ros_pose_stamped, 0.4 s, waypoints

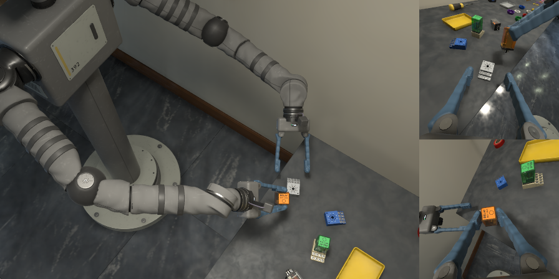R 793 -6 111, 49 61 -63, 48 -78 -40, 33. L 769 126 58, 43 -70 -56, -85 -52 0, 79. Camera 891 -479 1323, -28 38 -88, 84 54 -3
right_pose: {position: {x: 0.7930, y: -0.0063, z: 0.1106}, orientation: {x: -0.886, y: -0.164, z: -0.326, w: 0.284}}
right_gripper: {position: 0.0335}
left_pose: {position: {x: 0.7693, y: 0.1263, z: 0.0580}, orientation: {x: 0.773, y: -0.431, z: 0.407, w: 0.229}}
left_gripper: {position: 0.0786}

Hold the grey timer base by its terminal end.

right_pose: {position: {x: 0.7890, y: 0.0370, z: 0.1074}, orientation: {x: -0.882, y: -0.181, z: -0.398, w: 0.174}}
right_gripper: {position: 0.0000}
left_pose: {position: {x: 0.7709, y: 0.1263, z: 0.0546}, orientation: {x: 0.775, y: -0.430, z: 0.405, w: 0.226}}
